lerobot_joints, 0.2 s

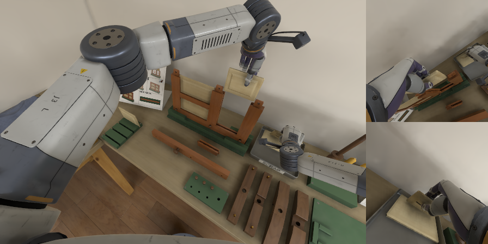R joints 48 63 -89 96 -18 -62 117, 586 -439 80, 46 -26 -85, 75 -39 53, 5, tips 16 37 125, 21 57 126, 3 57 125, -10 41 66, -21 39 60. L joints 99 -9 -88 57 79 -70 39, 605 -193 369, -10 5 -99, -86 50 11, 5, tips 15 -36 126, 21 -55 126, 3 -55 125, -10 -40 66, -22 -39 59. Torso joints 829. Base. Head 4 50. Camera 127 4 696, 64 5 -77, 7 -100 0
{"right_j1.pos": 48.2, "right_j2.pos": 62.5, "right_j3.pos": -89.5, "right_j4.pos": 95.8, "right_j5.pos": -18.3, "right_j6.pos": -62.2, "right_j7.pos": 116.6, "right_grip.pos": 5, "right_thumb_x.pos": 15.7, "right_thumb_y.pos": 37.3, "right_thumb_z.pos": 124.9, "right_index_x.pos": 20.8, "right_index_y.pos": 57.2, "right_index_z.pos": 125.9, "right_middle_x.pos": 3.2, "right_middle_y.pos": 56.6, "right_middle_z.pos": 125.5, "right_ring_x.pos": -9.7, "right_ring_y.pos": 40.5, "right_ring_z.pos": 65.9, "right_little_x.pos": -21.3, "right_little_y.pos": 39.0, "right_little_z.pos": 59.9, "left_j1.pos": 98.9, "left_j2.pos": -9.4, "left_j3.pos": -87.8, "left_j4.pos": 56.8, "left_j5.pos": 78.7, "left_j6.pos": -70.5, "left_j7.pos": 38.8, "left_grip.pos": 5, "left_thumb_x.pos": 15.1, "left_thumb_y.pos": -35.6, "left_thumb_z.pos": 125.7, "left_index_x.pos": 21.1, "left_index_y.pos": -55.4, "left_index_z.pos": 125.5, "left_middle_x.pos": 3.0, "left_middle_y.pos": -55.4, "left_middle_z.pos": 125.1, "left_ring_x.pos": -9.6, "left_ring_y.pos": -40.2, "left_ring_z.pos": 66.2, "left_little_x.pos": -21.5, "left_little_y.pos": -39.2, "left_little_z.pos": 59.2, "t1.pos": 829.4, "forward.pos": 0.0, "left.pos": 0.0, "turn_left.pos": 0.0, "pan.pos": 4.1, "tilt.pos": 50.1}

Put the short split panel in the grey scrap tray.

{"right_j1.pos": 47.8, "right_j2.pos": 62.3, "right_j3.pos": -89.5, "right_j4.pos": 94.9, "right_j5.pos": -19.3, "right_j6.pos": -61.5, "right_j7.pos": 117.4, "right_grip.pos": 0, "right_thumb_x.pos": 16.0, "right_thumb_y.pos": 60.1, "right_thumb_z.pos": 116.1, "right_index_x.pos": 20.1, "right_index_y.pos": 45.4, "right_index_z.pos": 121.5, "right_middle_x.pos": 4.4, "right_middle_y.pos": 46.0, "right_middle_z.pos": 120.0, "right_ring_x.pos": -9.7, "right_ring_y.pos": 40.5, "right_ring_z.pos": 65.9, "right_little_x.pos": -21.1, "right_little_y.pos": 39.0, "right_little_z.pos": 60.0, "left_j1.pos": 97.6, "left_j2.pos": -9.1, "left_j3.pos": -88.6, "left_j4.pos": 57.8, "left_j5.pos": 77.4, "left_j6.pos": -69.4, "left_j7.pos": 39.8, "left_grip.pos": 0, "left_thumb_x.pos": 15.7, "left_thumb_y.pos": -60.2, "left_thumb_z.pos": 116.7, "left_index_x.pos": 20.1, "left_index_y.pos": -41.8, "left_index_z.pos": 119.9, "left_middle_x.pos": 4.6, "left_middle_y.pos": -46.0, "left_middle_z.pos": 120.4, "left_ring_x.pos": -9.6, "left_ring_y.pos": -39.7, "left_ring_z.pos": 65.5, "left_little_x.pos": -21.4, "left_little_y.pos": -39.3, "left_little_z.pos": 59.2, "t1.pos": 829.5, "forward.pos": -0.1, "left.pos": 0.0, "turn_left.pos": 0.0, "pan.pos": 4.1, "tilt.pos": 50.1}
